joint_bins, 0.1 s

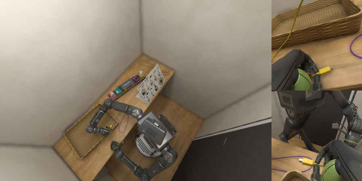R joints 69 61 -66 90 126 -112 -58, 333 -307 157, -51 -14 -85, -30 95 2, 0, tips 18 37 106, 19 51 107, 7 45 63, -10 42 56, -22 42 51. L joints 53 5 -76 87 58 -55 19, 377 -182 -4, -26 -16 -95, -49 87 -2, 0, tips 17 -36 106, 19 -53 108, 6 -44 71, -10 -40 63, -21 -39 57. Torso joints 447. Base. Camera 185 79 1449, -22 -40 -89, -80 60 -7

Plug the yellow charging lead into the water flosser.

128 128 128 128 128 128 128 0 128 128 128 128 128 128 128 128 128 128 128 128 128 128 128 127 128 128 127 128 129 127 0 128 124 126 129 131 126 128 128 128 128 128 127 128 127 127 128 128 128 128
